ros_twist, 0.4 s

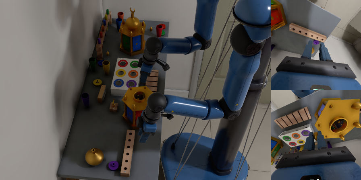R 366 -118 203, 17 -7 -98, 40 92 0, 15. L 431 214 187, 24 0 -97, 6 100 2, 27. Base. Camera 592 1054 1404, -11 -67 -73, -99 16 0

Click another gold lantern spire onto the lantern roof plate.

right_twist: {linear: {x: -0.010, y: 0.036, z: -0.039}, angular: {x: 0.01, y: 0.00, z: 0.03}}
right_gripper: {position: 0.000}
left_twist: {linear: {x: 0.000, y: 0.000, z: 0.000}, angular: {x: 0.00, y: 0.00, z: 0.00}}
left_gripper: {position: 0.027}
cmd_vel: {linear: {x: 0.000, y: 0.000}, angular: {z: 0.000}}
